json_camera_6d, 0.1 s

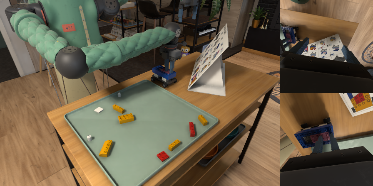R 161 -128 1027, 3 83 55, 64 41 -65, 24. L 290 -457 1140, 3 83 55, 82 -34 47, 110. Base. Camera 558, -3 -83 -55
{"right": {"position": [0.161, -0.128, 1.027], "rotation": [0.769, -0.373, 0.519, 0.638, 0.408, -0.653], "gripper": 0.024}, "left": {"position": [0.290, -0.457, 1.140], "rotation": [-0.574, -0.439, 0.691, 0.818, -0.337, 0.465], "gripper": 0.110}, "base": [0.000, 0.000, 0.000]}

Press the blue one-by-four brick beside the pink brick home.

{"right": {"position": [0.160, -0.121, 1.032], "rotation": [0.769, -0.372, 0.520, 0.639, 0.409, -0.652], "gripper": 0.024}, "left": {"position": [0.290, -0.457, 1.140], "rotation": [-0.574, -0.438, 0.692, 0.818, -0.338, 0.465], "gripper": 0.110}, "base": [0.000, 0.000, 0.000]}
